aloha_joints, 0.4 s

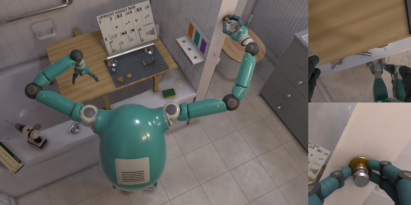R joints 131 120 -64 70 -36 54 -161, 518 -568 1325, 94 35 1, 30 -79 54, 26, tips 0 -22 146, 12 21 147, -12 21 147. L joints 127 99 -70 123 -64 100 -34, 398 292 973, 0 0 -100, 1 -100 0, 126, tips 0 75 145, 12 -74 147, -12 -74 147. Torso joints 341. Base. Camera -623 -63 2329, 52 -5 -85, -6 -100 2
[2.211, 1.728, -1.216, 2.150, -1.113, 1.745, -0.586, 1.00, 0.000, 0.075, 0.145, 0.012, -0.074, 0.147, -0.012, -0.074, 0.147, 2.278, 2.103, -1.121, 1.228, -0.636, 0.945, -2.805, 0.21, 0.000, -0.022, 0.146, 0.012, 0.021, 0.147, -0.012, 0.021, 0.147, 0.341, 0.000, 0.000, 0.000]

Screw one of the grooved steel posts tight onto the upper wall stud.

[2.211, 1.728, -1.216, 2.150, -1.113, 1.745, -0.586, 1.00, 0.000, 0.075, 0.145, 0.012, -0.074, 0.147, -0.012, -0.074, 0.147, 2.278, 2.102, -1.120, 1.227, -0.638, 0.946, -2.804, 0.11, 0.000, -0.016, 0.146, 0.012, 0.013, 0.147, -0.012, 0.018, 0.147, 0.341, 0.000, 0.000, 0.000]
